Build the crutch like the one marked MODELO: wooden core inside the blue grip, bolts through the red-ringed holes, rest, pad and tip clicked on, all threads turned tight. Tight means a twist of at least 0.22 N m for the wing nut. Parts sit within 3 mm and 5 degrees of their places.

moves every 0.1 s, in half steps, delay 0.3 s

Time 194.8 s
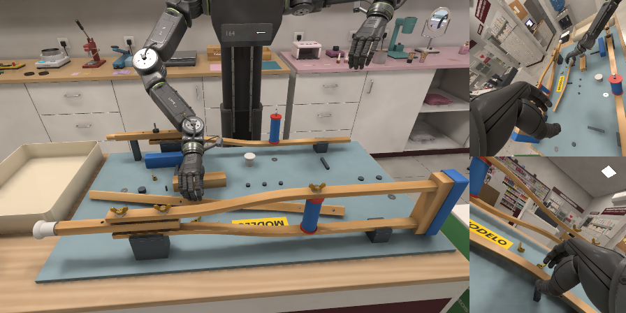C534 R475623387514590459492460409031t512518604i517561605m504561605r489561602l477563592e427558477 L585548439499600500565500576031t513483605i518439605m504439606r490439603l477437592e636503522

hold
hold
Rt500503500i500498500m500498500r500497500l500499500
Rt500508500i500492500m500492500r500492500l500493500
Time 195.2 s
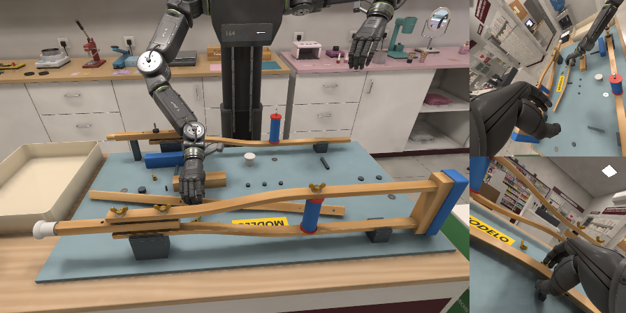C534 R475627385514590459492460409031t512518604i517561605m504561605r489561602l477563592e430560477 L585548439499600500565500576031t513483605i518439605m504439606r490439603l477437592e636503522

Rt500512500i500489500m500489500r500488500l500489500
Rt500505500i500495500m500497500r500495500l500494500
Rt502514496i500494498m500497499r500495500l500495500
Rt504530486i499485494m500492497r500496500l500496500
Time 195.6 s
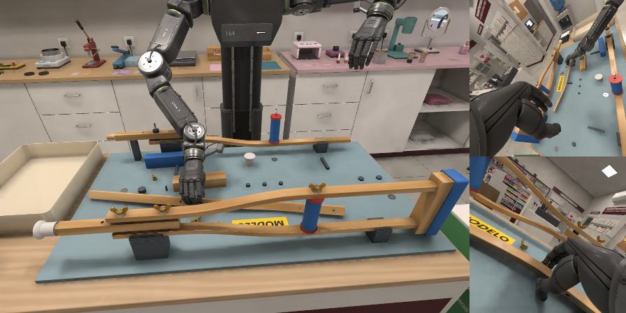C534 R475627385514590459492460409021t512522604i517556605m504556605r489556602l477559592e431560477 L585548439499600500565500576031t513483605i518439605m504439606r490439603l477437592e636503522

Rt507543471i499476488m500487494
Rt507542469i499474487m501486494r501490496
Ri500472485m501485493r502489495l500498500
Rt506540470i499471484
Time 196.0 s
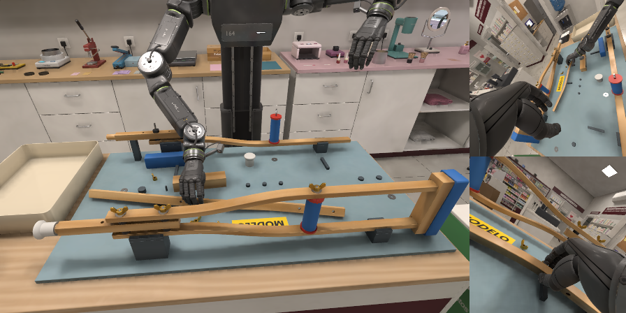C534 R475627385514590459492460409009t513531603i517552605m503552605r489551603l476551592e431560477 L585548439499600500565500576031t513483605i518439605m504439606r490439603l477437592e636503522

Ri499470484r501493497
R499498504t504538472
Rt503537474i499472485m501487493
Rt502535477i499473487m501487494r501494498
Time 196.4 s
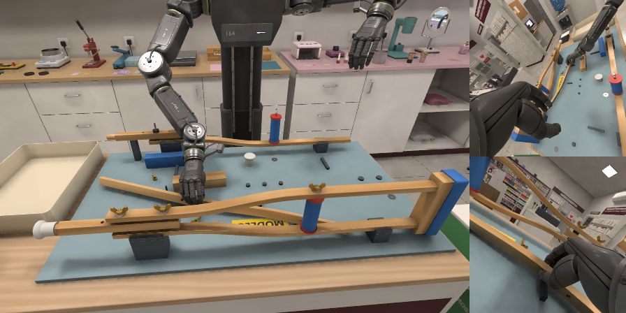C534 R475627385514590459492460409007t515532603i517553605m503551605r490549602l476549592e431560477 L585548439499600500565500576031t513483605i518439605m504439606r490439603l477437592e636503522

Rt502534478i499474487m501488494
R499492502t501532480i499475488
R499484504t500531482i499476489m500489495
R499472504
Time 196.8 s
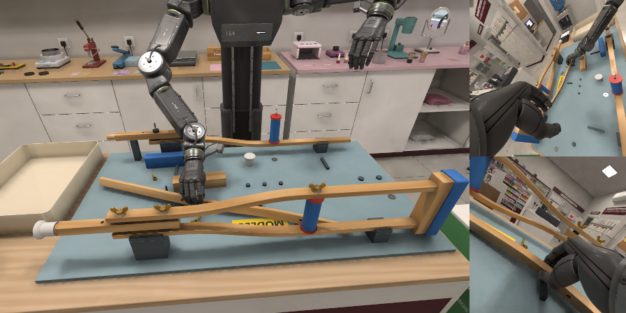C534 R475627385514590459492460409007t515532603i518553605m504551605r490549602l476549592e431560477 L585548439499600500565500576031t513483605i518439605m504439606r490439603l477437592e636503522

R498462506t500530483
R498454506t500530483i500477489m500490495r500495498e476474491
R497448508t499530483
R497442509i500478490
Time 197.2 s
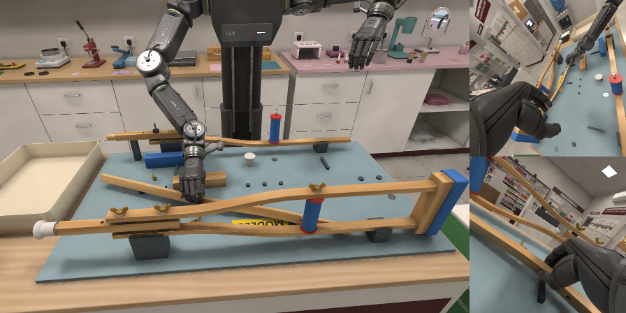C534 R475624385514590459492460409007t515531603i516552605m504551605r490548602l476549592e429559477 L585548439499600500565500576031t513483605i518439605m504439606r490439603l477437592e636503522

R498438512t499530484m500491496
R498436512
R498442512
R498450510t499529484i500480491m501492496r501496499
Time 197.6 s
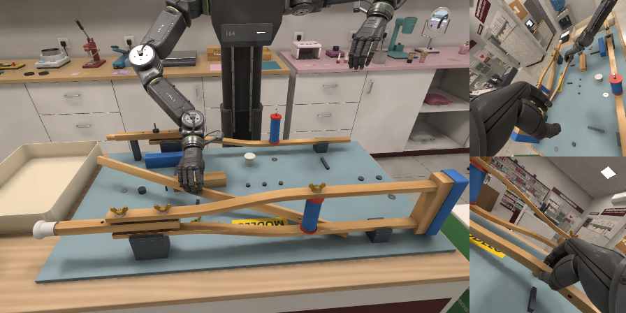C534 R475616386514590459492460409008t514531603i517552605m504550604r489548602l476549592e424555476 L585548439499600500565500576031t513483605i518439605m504439606r490439603l477437592e636503522

R497462508t499529485i500482492e485478495
R498474506t499528486
R499484504t501529484i502481491
Rt501530484i496483492
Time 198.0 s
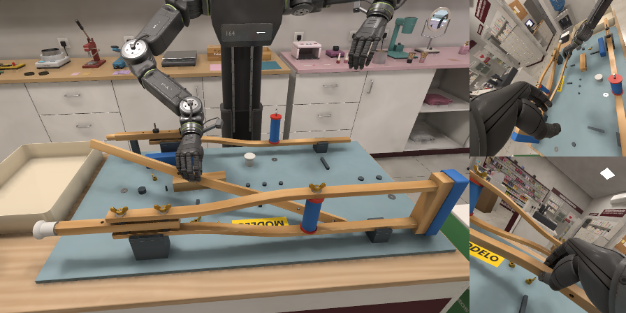C534 R475607388514590459492460409008t512530604i513551605m503550604r489549602l476549592e419551476 L585548439499600500565500576031t513483605i518439605m504439606r490439603l477437592e636503522

R499496502t503530485i494489495m500494497r500493497l501498499
Rt506532484m500495498
Rt508534482i499487494m500494497
R499496502t508536480i498483492m500493497l501498499 Lt500502500i500497500m500497500r500497500l500497500
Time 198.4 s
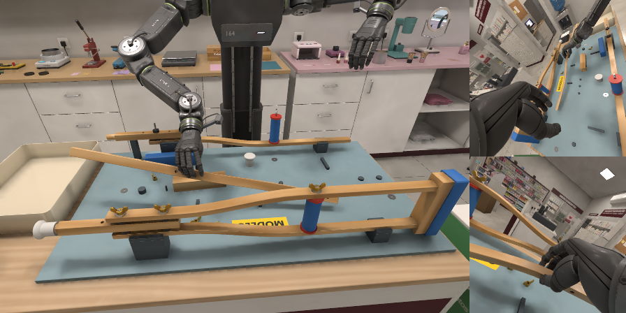C534 R475604388514590459492460409008t508528604i519547604m504549604r490551603l476551593e418548476 L585548439499600500565500576031t513483605i518439605m504439606r490439603l477437592e636503522

R499488502t507538478i498479490m501490496 Lt500504500i500496500m500495500r500495500l500495500
R499476502t507538477m501490496
R499462504t507538478l500499500
R499452504t507536479i498480491m500491496
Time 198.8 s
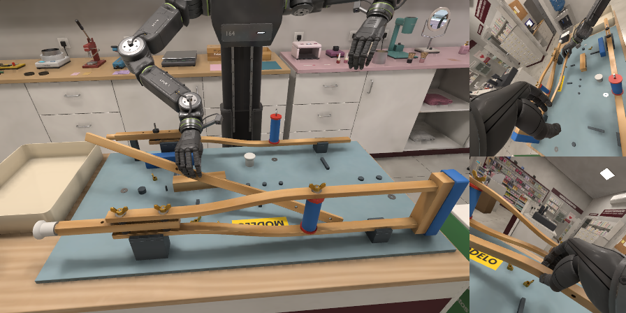C534 R475604388514590459492460409008t510529604i520550605m503550604r489549602l477547591e418548476 L585548439499600500565500576033t513484605i518437605m504438606r490437603l477436592e636503522

R499440504t507535481i499481491
R501434504498498499500t507533483i499482492m500492497r501495498
R506428506492498499500t506531485i499483493m500493497e484472496
R511432510485498499500t506529486e485480501
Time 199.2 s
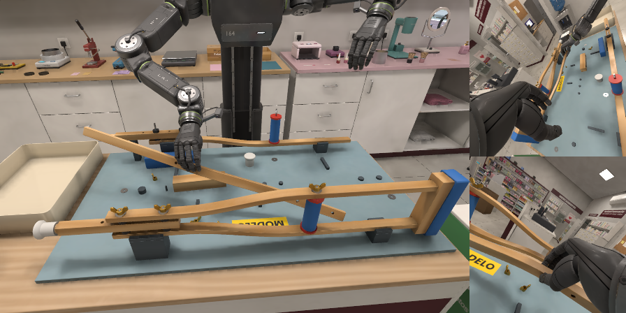C534 R475598388514590459492460409008t510529604i518550605m504549604r489548602l477547591e416546476 L585548439499600500565500576039t513487604i518435605m503434606r490434603l477432592e636503522

R520440516479496499500t505528487i502483493m500493497r501497499e490492503
R526450522473496499500t503526488i501484493m500494497e495508509
R531456526466494500500t502524490i500484494m500494498r500498499e500518511
R537458528462494499500t502523490i498486494m500495498r500498499e505524510
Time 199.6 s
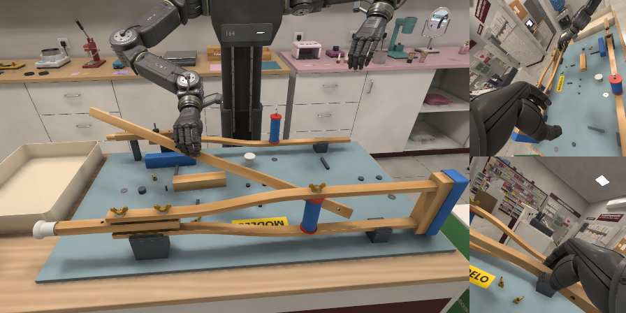C534 R476587389514588454493455411008t512529604i516551605m504549604r490547602l477547591e413542475 L585548439499600500565500576039t513487604i518435605m503434606r490434603l477432592e636503522

R537458528460494498500i498487495
R538460531460494498500t503523491i498488495 L496498501
R536460530460494498500 L477496492500494500500
R537460528460494498500t503524490i499487495 L456492482500488500500
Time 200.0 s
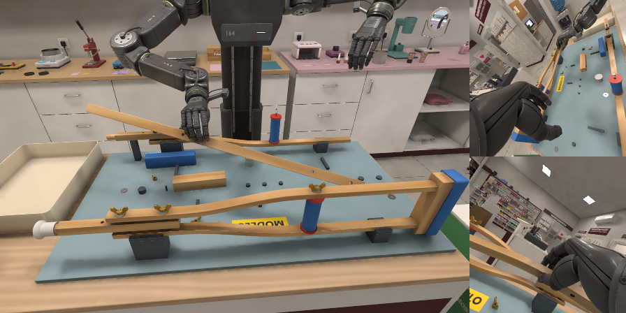C534 R482579392516577439496439421009t512528604i519550605m504549605r490548602l477547591e412544477 L585548439499600500565500576039t513487604i518435605m503434606r490434603l477432592e636503522

R537460528460492498500 L425490466500482500500
R537460526458494498500e519522501 L402486454499476497500
R535460526458494498500t504525489r500498499e520518497 L384484445499472497500
R535460526460494498500 L374482441498470499500
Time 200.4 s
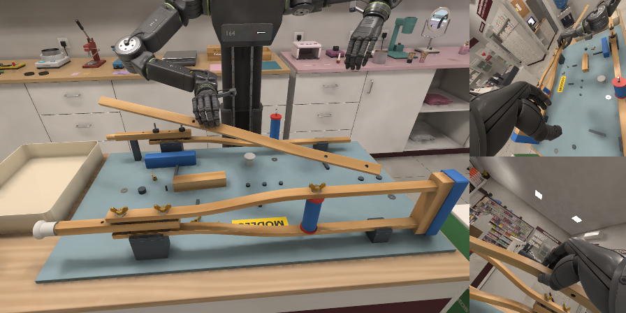C534 R488572396518561423498422437009t512528604i517550605m503549605r490548602l477547591e414549479 L581547437499600501562500578039t513487604i518435605m503434606r490434603l477432592e636502519

R537460528460494500500i500486494 L371482440498468499500e413438388
R537460528460494500500 L371480440498468499500e400440389
R537460528460494498500t504526488 L371480440498468499500e387444395
R533462525465492498500 L371480438498468499500
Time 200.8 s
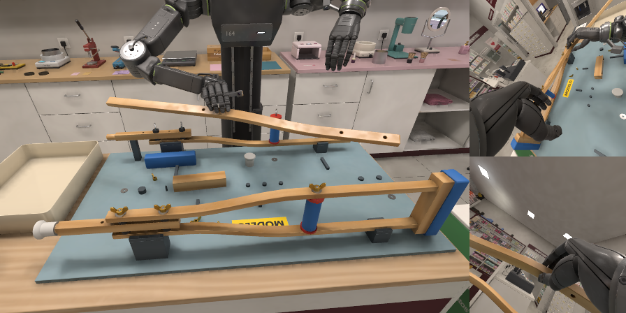C534 R495564400522541412499410457009t512529604i517550605m503549605r489548602l477547591e417552479 L562545428500600501549499587039t513487604i518435605m503434606r490434603l477432592e628493504

R530468522468494499500t504527488i499485494m500494498 L371482438498466499500
R525470520471494498500e522514497 L373482439498466499500
R522474516475496499500t504527487e521518501 L378482443498468499500
R518478515479496499500t504526488m501494497e518518504 L387484448498472499500
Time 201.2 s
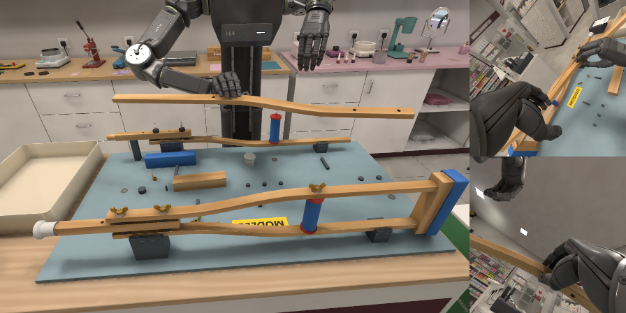C534 R501557404525521405500402479009t512529604i517550605m503549605r489549602l477547591e421554478 L541542417501600501532499595039t513487604i518435605m503434606r490434603l477432592e610484486

R515484512485498501500 L409486458496478499500
R511488510489498500500t504524489i500485494 L431488468496482501500
R506492506494500500500 L461494484
Rt504525489 L483496494
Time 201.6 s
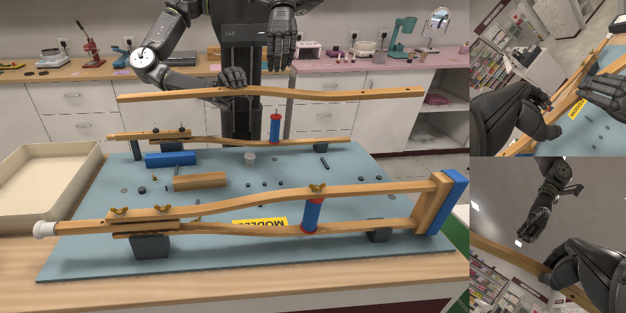C534 R505553406527507404500400493008t512529604i516550605m503550605r489548602l477547591e424557478 L520539407502600501514499599039t513487604i518435605m503434606r490434603l477432592e587480474

Rt504526488 L497498501500498500500
hold
R503498503 L503498503500500500500
Rt504527488i501484493m500493497
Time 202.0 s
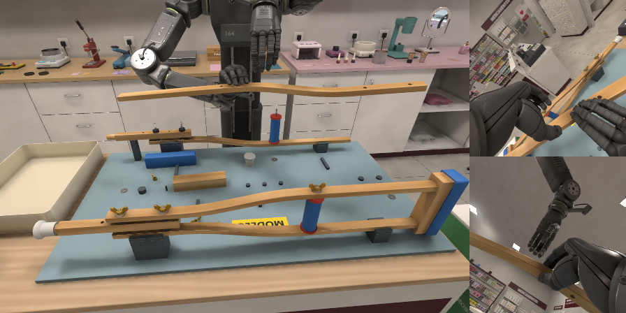C534 R506552406528504404501400496009t512529604i516550605m504550605r489548602l477547591e425558478 L513538404502600500508500600039t513487604i518435605m503434606r490434603l477432592e577481470

hold
hold
R503498503 L505498504
Rt504526488i499486494m500494497r500498500 L507498505
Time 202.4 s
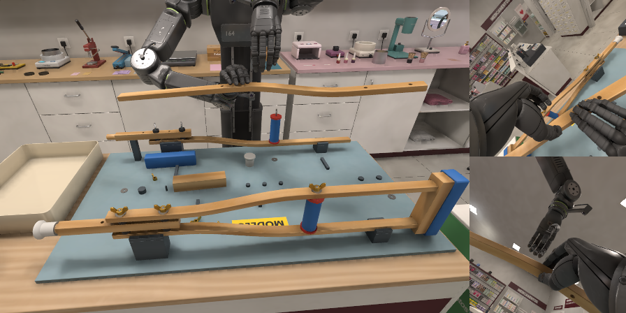C534 R506552406528504404501400496008t512529604i517550605m504550605r489548602l477547591e425558478 L513538404502600500508500600039t513487604i518435605m503434606r490434603l477432592e576481470

hold
L503498503
hold
Rr501497499
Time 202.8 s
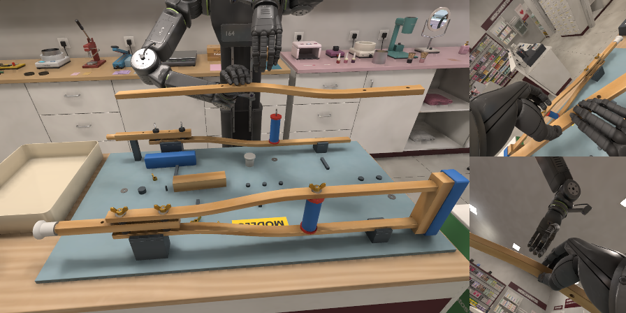C534 R506552406528504404501400496009t512529604i518550605m503549605r489549602l477547591e425558478 L514538404502600500508500600039t513487604i518435605m503434606r490434603l477432592e577481470

hold
L501504503501500498500
L499518502505504493500
L497532501507506488500
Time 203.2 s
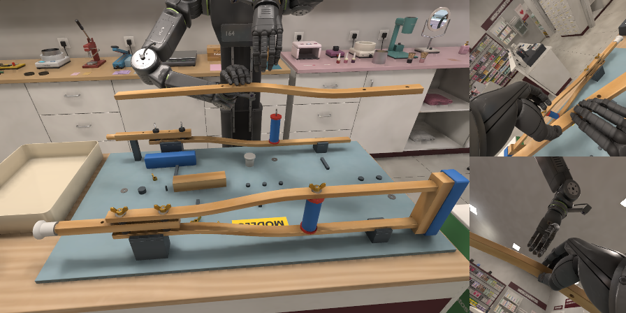C534 R506552406528504404501400496009t512529604i518550605m503549605r489549602l477547591e426558478 L514538404502600500508500600039t513487604i518435605m503434606r490434603l477432592e577481471

L496542501510508484500
R501498503 L496544501507506486500e471520487
L499540502505504491500e478516490
L501534504
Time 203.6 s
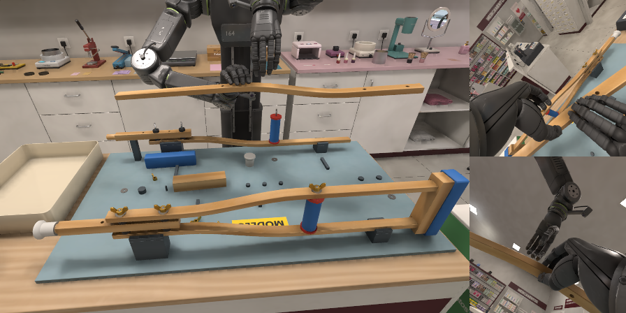C534 R506552407528504404501400496009t512529604i518550605m503549605r490548602l477547591e426558478 L514542403506600503510497599039t513487604i518435605m503434606r490434603l477432592e575482470

L504530506501502498500
L504524506
L505516504
hold
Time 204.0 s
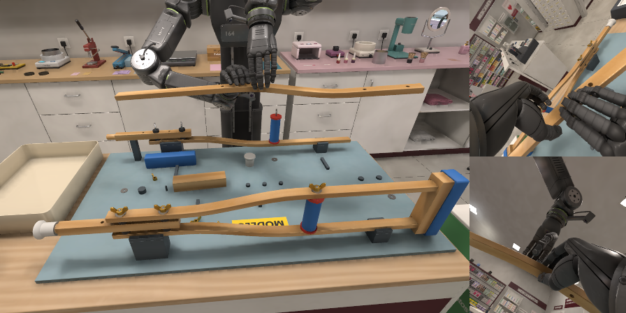C534 R506552406528504404500400496009t512529604i518550605m503549605r490548602l477547591e426558478 L513549403511599506512493599039t513487604i518435605m503434606r490434603l477432592e572485468

hold
Lt500494500i500504500m500505500r500505500l500505500
Lt500489500i500510500m500511500r500511500l500511500
Lt500488500i500511500m500512500r500513500l500512500
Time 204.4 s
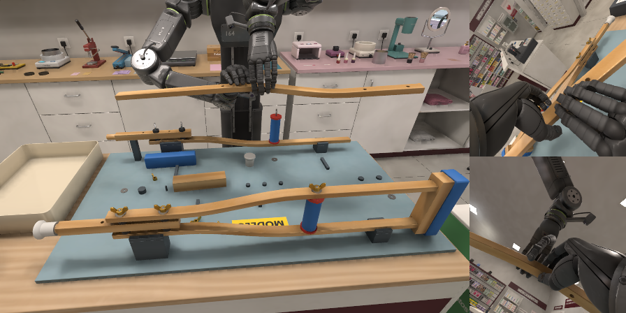C534 R506552406528504404501400496009t512529604i518550605m503549605r490548602l477547591e426558478 L514551403512599506513493599039t513487604i518435605m503434606r490434603l477432592e572486467

Lt500496499i500501500m500502499r500506499l500505500
Lt502482494i500508498m500504498r500504499l500504500
Lt505463481i499517493m500509495r500506498
Lt507454469i499525488m500514494r501508497
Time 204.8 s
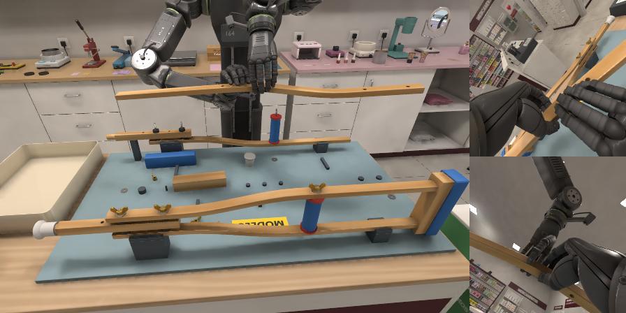C534 R506552407528504404501400496009t512529604i518550605m503549605r490548602l477547591e426558478 L514551403512599506513493599022t513478605i518444605m503444606r489444603l477443592e572486467

Lt507456470i499524489r501509497
Lt507455470i499525489m501515494l500501500
Lt507456470
hold
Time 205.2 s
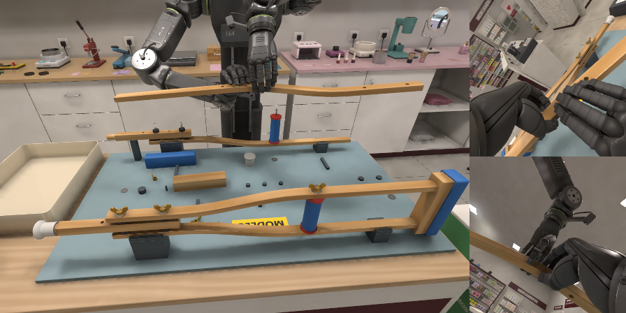C534 R506552406528504404501400496009t512529604i518550605m503549605r490548602l477547591e426558478 L514552404512599506513493599018t513475604i517445604m503444604r489445602l477446592e572486467

Rt504527488i499485494r500497499 Lt506458473i497523490m501513495r501508498
Lt505460476i497521491m500512495r500507498
Lt504462479i495520492
Lt504464481i495518493m500511496
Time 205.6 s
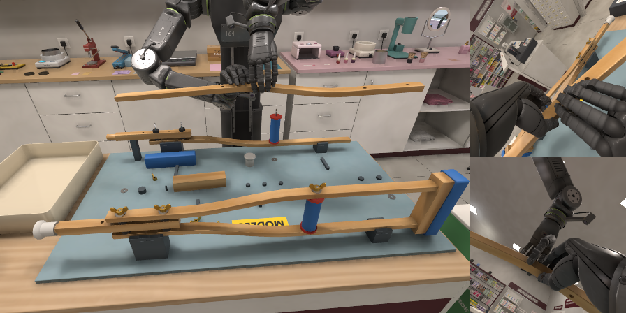C534 R506552406528504404501400496009t512529604i518550605m503549605r490548602l477547591e426558478 L514551404512599506513493599017t513475604i520445605m504445605r490445602l477446592e572486467

Lt505466482i500518493m501510496
Rt502517494i500491497m500496498r500498499 Lt504467484i500517494r501506498
Rt500503500i500498500m500499500r500499500
Rt500499500i500501500m500501500r500501500l500501500
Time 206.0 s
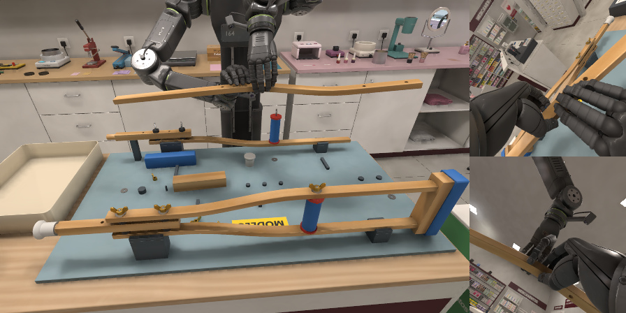C534 R506552406528504404501400496009t512529604i517550605m503550605r489548603l477547591e426558478 L514551404512599506513493599018t513475604i518445605m503445605r489445602l477446592e572486467

Rt500499500i500502500m500502500r500502500l500502500
Rt500499499i500502500m500503500r500503500l500503500 Lt504466482i500518493
Rt500499499i500503500m500503500r500504500l500503500 Lt504464481i501520493m500511496
Rt501493499i500507500m500507500r500509500l500508500 Lt503463479i501522491m500511495
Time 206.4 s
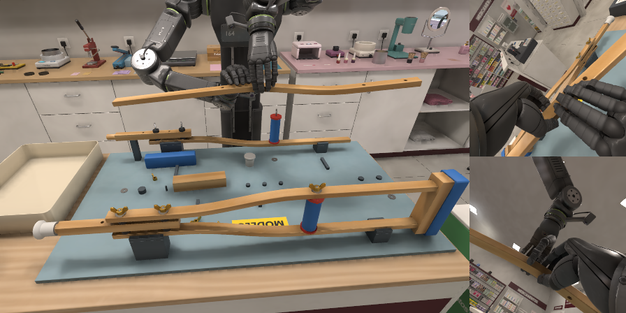C534 R506552406528504404500400496012t512526605i518551605m503550605r489549603l477547591e426558478 L514552403512599506513493599018t513475604i516444605m504445605r489445602l477446592e572486467

Rt501490500i500508500m500508500r500510500l500510501 Lt503461477i500524490m501512495r501505498
Rt501493500l500510500 Lt502462478
Rt500497500l500507500 Lt502463479i497523491
Rt500501500 Lt501464480i496521491m500511496
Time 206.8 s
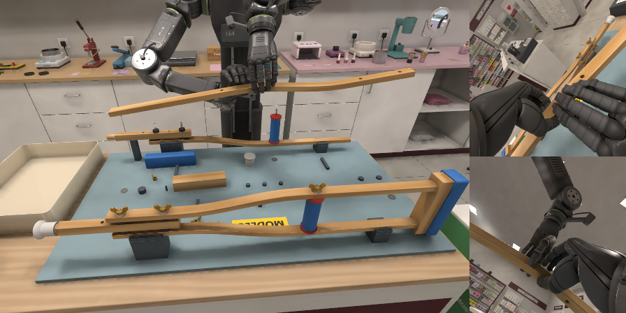C534 R506552407528504404500400496022t512522604i518557605m503556605r489556603l477554591e426558478 L514552403512599506513493599017t515474604i519444605m503445605r489446602l477446592e572486467

Lt501465482i498520492m499510496r500505499
R500498506
R498498512 Lt501467483
R496498524e492514516 Lt500467483
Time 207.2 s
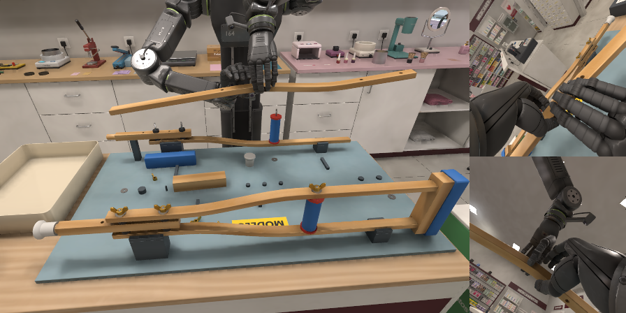C534 R506552407528504404500400496031t513517604i518561605m503560605r489561603l477562592e426558478 L514552403512599506513493599017t515474604i515444605m504445605r490447601l477446592e572486467

R491498537e485520529 Lt501468484i499520493r501505498
R487498548 Lt500468484i499519493
R485496554
R487496548e480512527 Lt500469485r500504499
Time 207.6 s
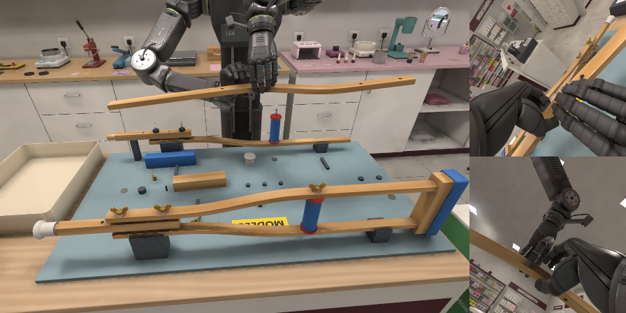C534 R506552409528504404501400496030t513518604i518561605m503560605r489561603l477563592e425558479 L514552403512599506513493599018t514474604i518444605m503445605r490446602l477446592e572486467

R493496531e489510519
hold
Lm501509496
Lt500469485r500505498
